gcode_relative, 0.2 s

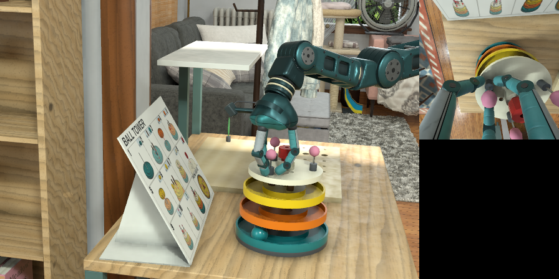R 538 488 183, 1 0 -100, -48 -88 0, 20, tips 0 -18 152, 16 9 152, -15 9 152. Base. Camera 431 1729 585, 18 -95 -27, -98 -20 3

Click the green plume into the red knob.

G91 G1 X0.0 Y0.1 Z9.6 A0.0 B0.0 C0.0 S32.6
M100 (thumb) 0.0 -7.3 0.6
M100 (index) 5.8 3.1 0.0
M100 (middle) -6.6 4.3 0.0
